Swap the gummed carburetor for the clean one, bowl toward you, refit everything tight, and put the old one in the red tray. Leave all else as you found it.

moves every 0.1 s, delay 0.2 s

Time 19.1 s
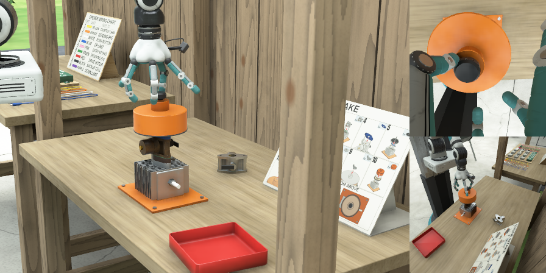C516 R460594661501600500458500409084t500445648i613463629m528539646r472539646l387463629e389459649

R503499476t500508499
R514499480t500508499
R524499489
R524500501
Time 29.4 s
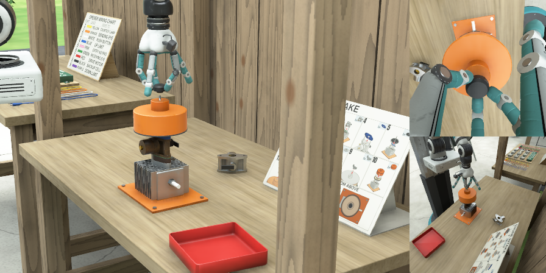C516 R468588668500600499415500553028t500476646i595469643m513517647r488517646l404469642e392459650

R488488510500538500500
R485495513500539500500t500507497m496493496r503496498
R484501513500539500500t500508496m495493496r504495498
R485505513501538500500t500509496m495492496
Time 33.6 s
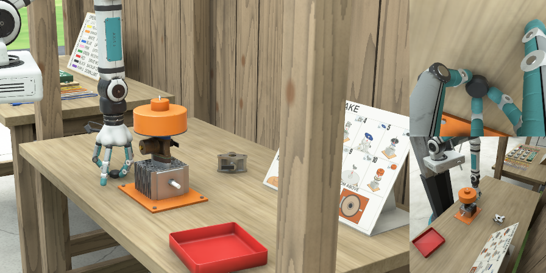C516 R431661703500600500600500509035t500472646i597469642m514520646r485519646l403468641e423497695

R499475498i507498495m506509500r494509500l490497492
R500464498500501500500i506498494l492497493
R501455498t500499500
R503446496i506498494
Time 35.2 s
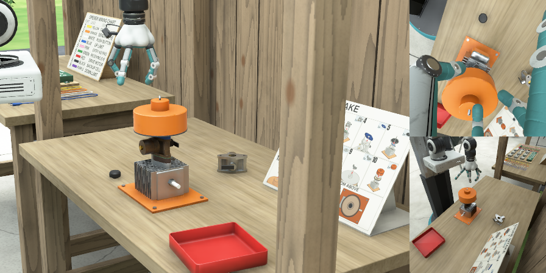C516 R453586682500600501600500507064t500459646i611464631m523532646r476532646l387463629e382457651

R522524478
R512529488
R504528496
R500522499
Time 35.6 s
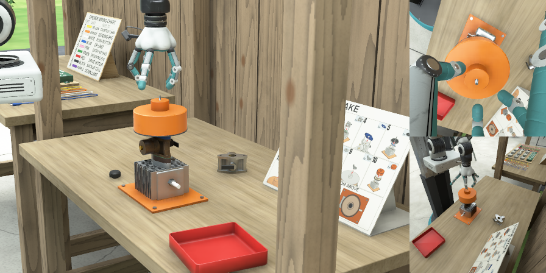C516 R467591669500600501600500507064t500460646i613463629m523533646r476532646l387463629e395460651

R499516499
R498508499
R499502499
hold
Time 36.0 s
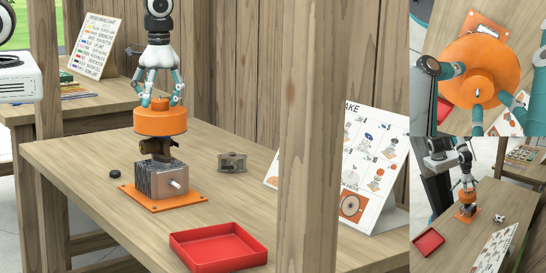C516 R468599668500600500600500507064t500460646i613463629m523533646r476532646l387463629e400462652

hold
Rt500503500m498497500r502498500
Rt500504500m497496500r502497500
Rt500504500
Rt500504500m497496500r502497500
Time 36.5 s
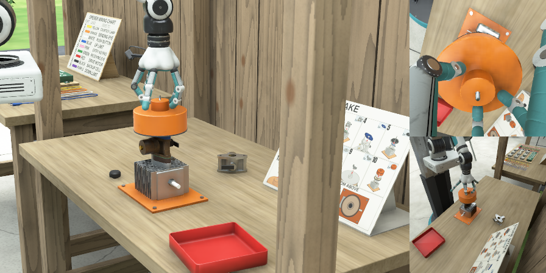C516 R468600668500600500600500507060t500462646i613463629m522531646r477531646l387463629e400463652

Rt500504500m497496500r502497500
Rt500504500m497496500r502497500
Rt500504500m497496500r502497500
Rt500504500m497496500r502497500
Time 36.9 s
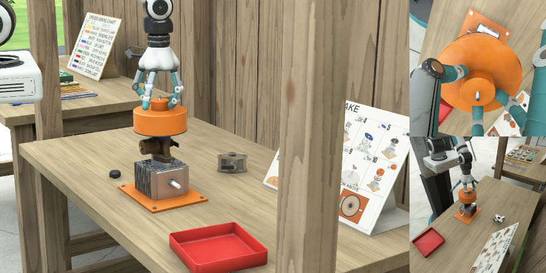C516 R468600668500600500600500507050t500467646i613463629m519526647r480528646l387463629e400463652

Rt500504500m500499500r502497500
Rt500499500r502497500
Rr502497501
Rt500504498i499501501m497495498r501498499l501500501
Rt500512496i497501503m493491496r505494497l503501503
Rt500517493i494502505m490487494r508490494l506502505
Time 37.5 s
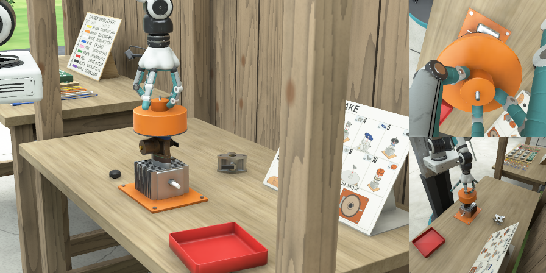C516 R468600668500600500600500507046t500468647i613463629m518525647r482525647l387463629e400463652

R499493499t500517493i494502505m490487493r508489494l506502505
R499481499i494502505l506502505
R499471499i494502505l506502505
R499467499t500515493i494502505l506502504
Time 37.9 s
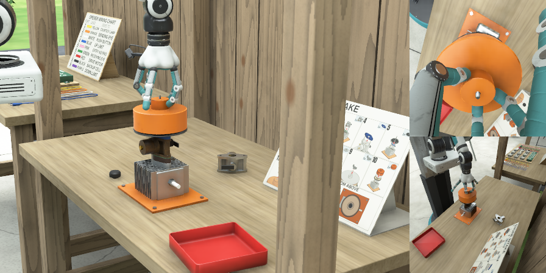C516 R468598668500600500600500507043t500471646i607465634m517524647r482524646l393465634e400462652

R499466499i494502504r509490494l506502504
R500465499i496502503l506502504
R500465499l506502504
R499466499i496501502l507502504
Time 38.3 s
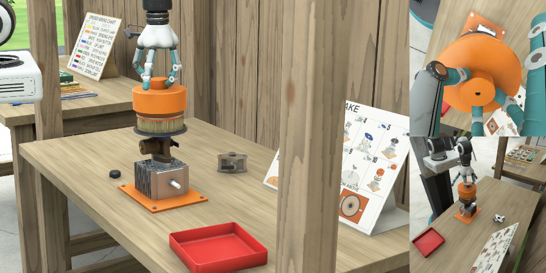C516 R468584668500600500600500507043t500471646i600467640m517524646r482524646l400467639e390459650

R492469507i497501502r508490495l507502504
R478476523500501501500l506502503
R466491536i497501502
R461509542500501500500i498500501r509491495l503501501
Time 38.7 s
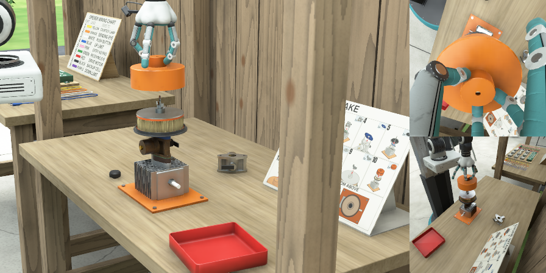C516 R463569673500600500600500506043t500471646i597469642m517524646r482524646l408470644e378456648

R460523543
R460530542
R461533540
R462534539501501500500
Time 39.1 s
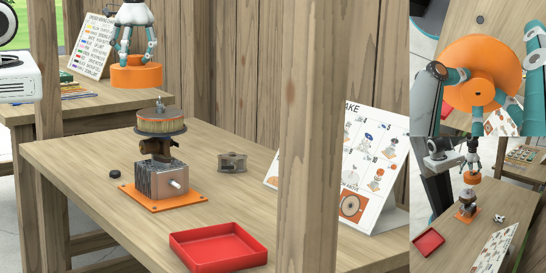C516 R449575690500600499600500505043t500471646i595469643m517524646r483524646l411471645e374456648

R463537539i499501500m490487493
R464539538
R465541536501501501500
R467543535i497501501
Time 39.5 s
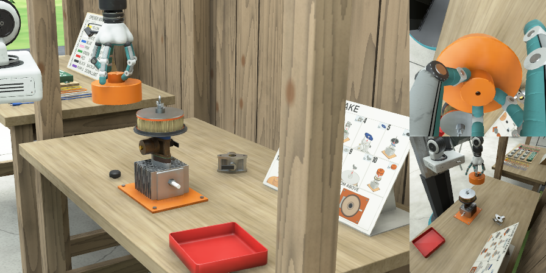C516 R430593711501600499600499504043t500471646i594470643m517524646r483524646l411471645e381458659

R468545534i496501502
R469547532
R472548528502501500500
R476549524
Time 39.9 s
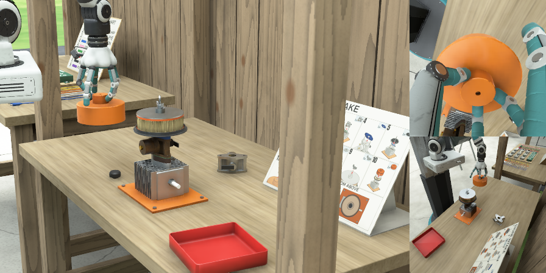C516 R416613726500600499600500503043t500471646i590471645m517524646r483524646l411471645e388465679

R481547519
R486544513
R491539508
R496533503
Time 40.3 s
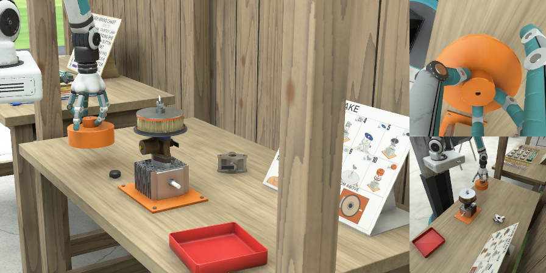C516 R408634736500600499600500502043t500471646i590471645m517524647r483524646l411471645e391478698

R499526500501501500500
R500519499
R499511499
R499503499
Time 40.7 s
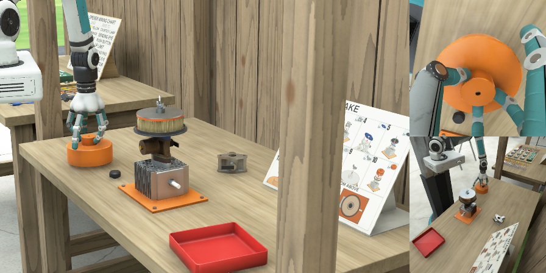C516 R407647737500600500600500502043t500471646i590471645m517524646r483524646l411471645e394487707

hold
Rm489487493r509491495
R500499499
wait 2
R501499499
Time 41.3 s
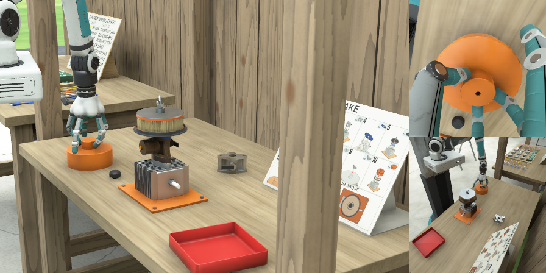C516 R407648737500600500600500502043t500471646i590471645m517524646r483524646l411471645e394488708

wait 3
Rt500508497m494493497r504496498
Rt500499500m500499500r500499500
R499499499500501500500m500501500r500501500
Rm500501500r500501500
R500498499500501500500t500500499m500501500
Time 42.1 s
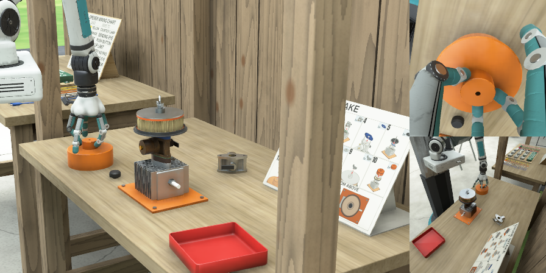C516 R407648737500600500600500501045t500469646i590471645m518525647r482524646l411471645e394488708

R500497499t500499500i502500499m501501500r499501500l498500499
R500495498t500495500i503499499m503504500r497504500l497499499
R499491498t500490500i512496493m506507499r495507500l487496493
R500484498t500489500i514495491m507509499r494509500l484495491
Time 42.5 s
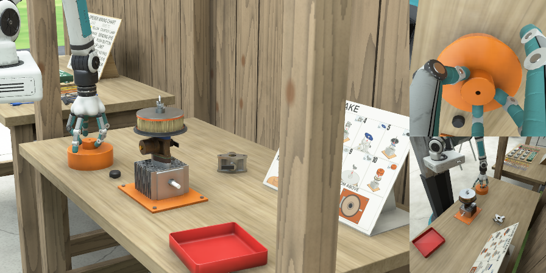C516 R407647737500600500600500500048t500468646i590471645m519526647r481526646l410471645e394487707

R502476497t500488500i516495489m507510500r493510500l485495490
R509469489500499500500t500489500i512496491m507510500r493510500l488496491
R517465480500497500500t500489500i508497493m507510500r493510500l492498493
R524462471500496500500t500489500i505498496m507510500r493510500l495498495
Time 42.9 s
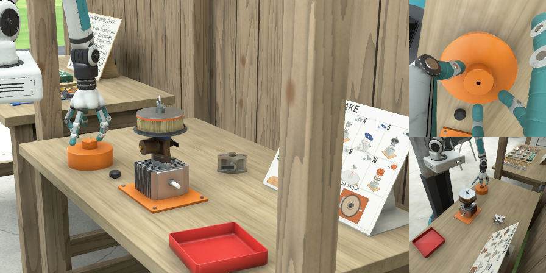C516 R408639736500600500600500500073t500455646i606466635m526536647r474536647l394466635e393480700

R530461466500496500500
R533462463499495500500m503504500l496499496
R534463461499495500500l496499496
R535464460499495500500i502500498l496499496
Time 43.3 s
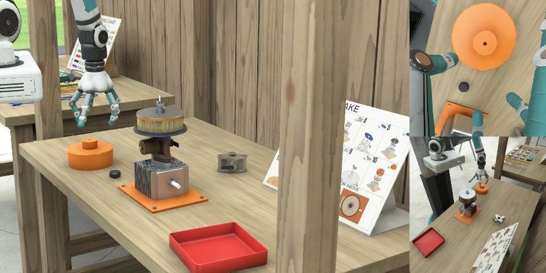C516 R420622723500600501600500506098t500443646i612463630m533546647r467546647l391464633e393468681

R535466460499495500500l496499496
R536467459499496499500l496499496
R537467459499496499500l496499496
R537468458499495500500
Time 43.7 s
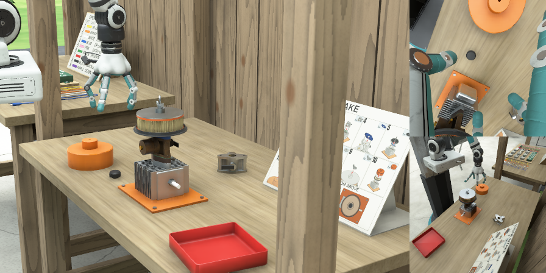C516 R435607705499600501599500514099t500442646i611464631m534547647r466547647l390465632e390461663

R537470458499495500500
R536473460499496499500
R535476462499496499500
R532480465499496500500
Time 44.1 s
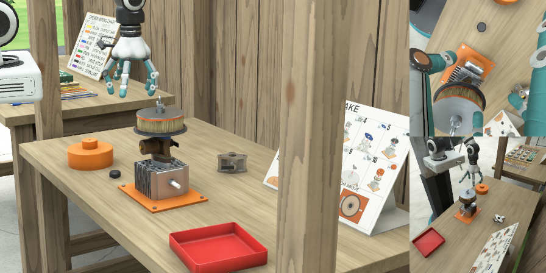C516 R449595689499600501598500520099t500442646i611464631m534547647r466547647l390465632e387459655

R528485469499497500500
R523493474499498499500
R518501479499498499500
R510507488
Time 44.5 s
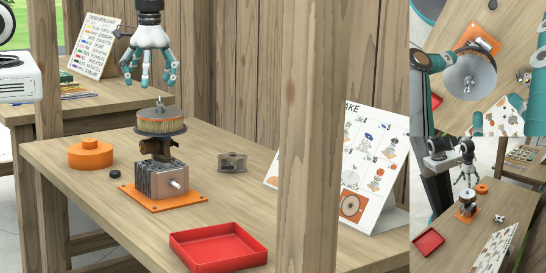C516 R463586674499600501597500526099t500442646i611464631m534547647r466547647l390465632e388458651

R504510495
R500508499
hold
R499499499
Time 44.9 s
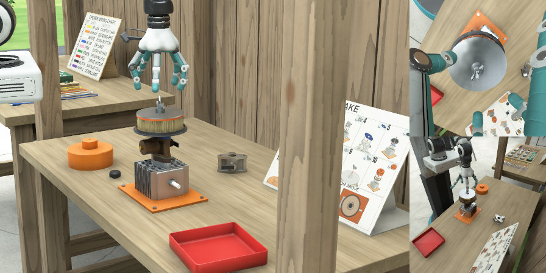C516 R468589668500600501596500527099t500442646i611464631m534547647r466547647l390465632e393460650

hold
hold
hold
R508511500500501500500
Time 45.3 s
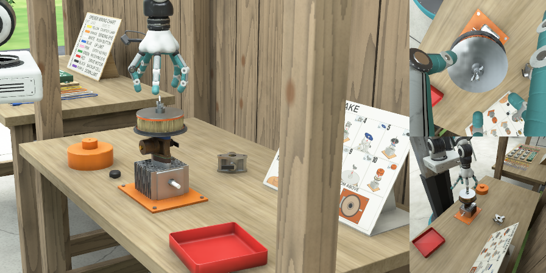C516 R468589668500600500596500527099t500442646i611464631m534547647r466547647l390465632e393460651

R516522501
R520524501500502500500
R520518501500503500500
R515510498
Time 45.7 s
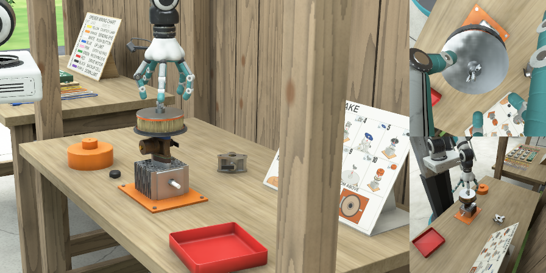C516 R474597669500600500597500526099t500442646i611464631m534547647r466547647l390465632e403464653

R511504495
R515500496500498499500
R521499501500497499500
R517499513500497500500
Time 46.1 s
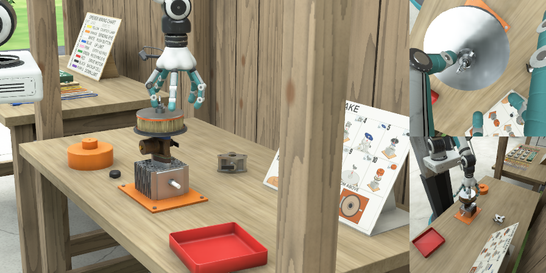C516 R481600668500600500597500525099t500442646i611464631m534547647r466547647l390465632e409467653

R508499523500497500500
R492499524500496499500t500504500i503499497
R477499517500497500500
R473498501501498500500
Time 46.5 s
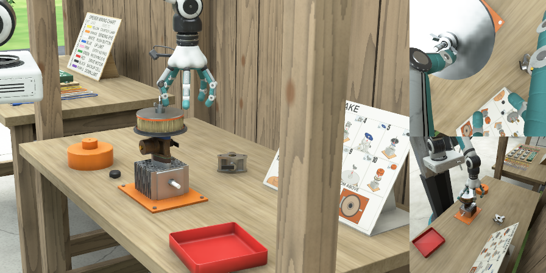C516 R485600676500600500595500531099t500443646i611464631m534547647r466547647l390465632e412469656

R478499485501497500500t500498501i502499498
R493499476500497500500
R509499477500497500500t500496501
R521499490500496500500t500497500
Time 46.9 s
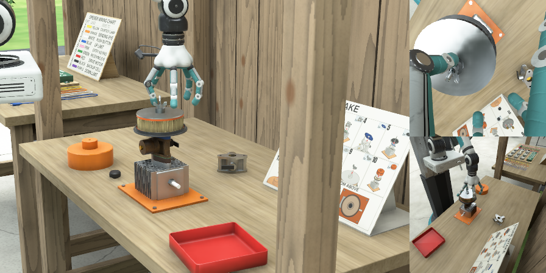C516 R477600672500600500594500535098t500444647i613464629m534547647r466547647l390465632e407466654

R524499505500496500500
R514499518500497500500
R501499525500497500500t500503500
R485498522500497500500t500504500i499500500
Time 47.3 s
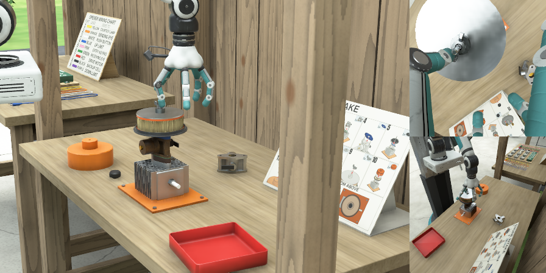C516 R485600672499600500592501539102t500438647i613463629m534547647r466547647l390465632e411468654

R473499511500497499500
R474499494501497499500
R483499480501497500500t500498500i503499497
R500499476500497501500t500496500i504499496
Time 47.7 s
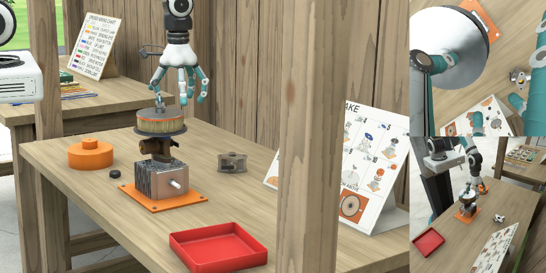C516 R478599678501600500589500545097t500445647i609464632m534547647r466547647l390465632e407466656

R515499480500497501500i504499496
R522500496500497500500t500497500i504499496
R521499512500497500500
R509499522500496500500i504499496
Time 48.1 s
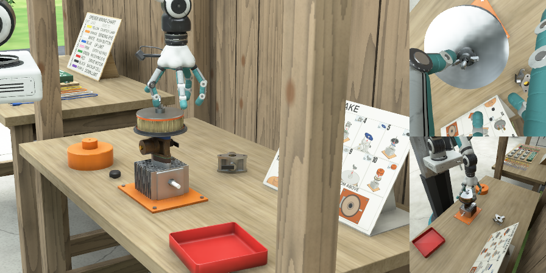C516 R480599671500600500587500549101t500440647i610464632m534547647r466547647l390465632e408466654

R494499525500496499500t500504500
R478499517500497499500t500505500
R471498504500498500500
R477498487501498500500
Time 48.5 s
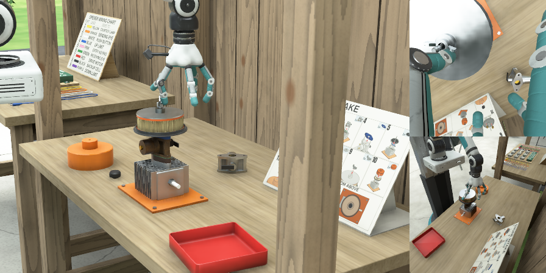C516 R481599680500600500584500555099t500443647i611464631m534547647r466547647l390465632e409467658

R490499476501497500500
R507500477500497500500t500496500
R520500486500497501500t500496500
R522499503500496500500t500498500
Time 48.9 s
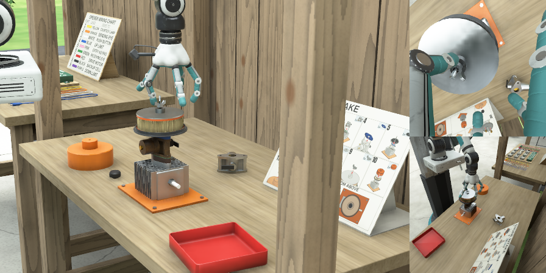C516 R476599675500600500582500558098t500444647i611464631m534547647r466547647l390465632e405465655

R517499517500496500500
R502499524500497500500
R487499523500497499500t500504500
R474499511500497499500t500504500
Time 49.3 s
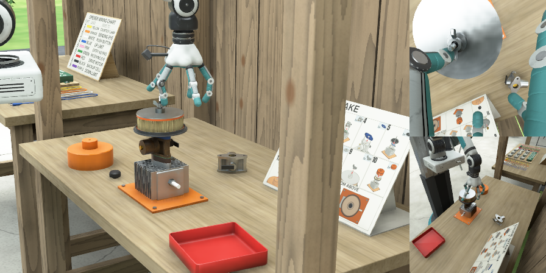C516 R484599678499600500578500563102t500439647i611464631m534547647r466547647l390465632e411468657

R471499496500497500500
R482498481500497501500
R497499475501498500500t500496500
R513500481501497500500
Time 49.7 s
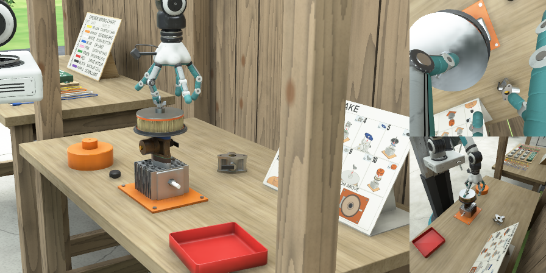C516 R475599680500600500575500566097t500446646i611464631m534547647r466547647l390465632e406466658

R521499491500497500500t500496500
R515499494499498500500t500498500
R504499492
Rt500501500
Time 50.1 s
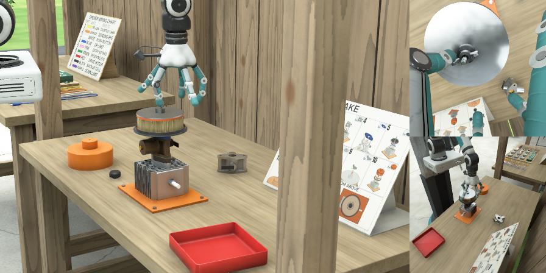C516 R480599674500600500572500569101t500440646i611464631m534547647r466547647l390465632e408466655

hold
R499499499
Rt500501500
Rt500502500i502499498m499498500r501498500l497499497
R496500498500502500500t500505500m497496500r503496500
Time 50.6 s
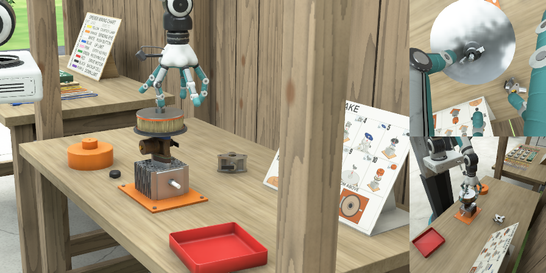C516 R480599672500600500572500569100t500441646i611464631m534547647r466547647l390465632e408466654

R493500497500503500500t500505500
R492500497t500505500m497496500r503496500
R492500497t500505500m497496500r503496500
R493500497501499500500t500505500m497496500r503496500
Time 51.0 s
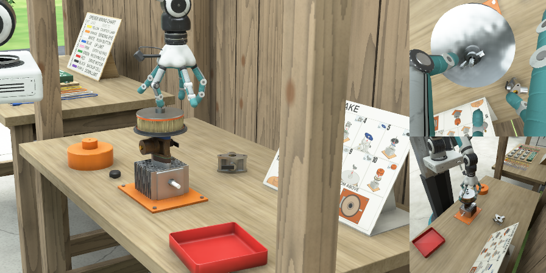C516 R478599671500600500574500567091t500446646i611464631m531543647r469543647l390465632e407466654

R493500497t500505500m497496500r503496500
R493500497500499500500t500505500m497496500r503496500
R493500497t500505500m497496500r503496500
R493500497500499500500t500505500m497496500r503496500
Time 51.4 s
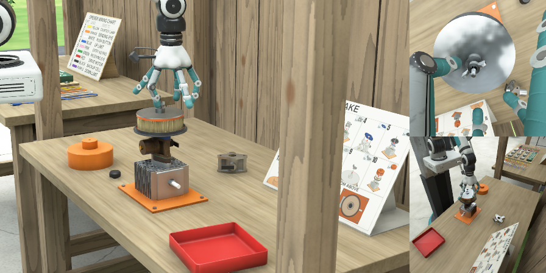C516 R476599671500600500573500568081t500452646i611464631m528539647r472539647l390465632e406465654

R493500497t500505500m497496500r503496500
R493499497500499500500t500505500m497496500r503496500
R494500498t500505500m497496500r503496500
R494500498500499500500t500505500m497496500r503496500
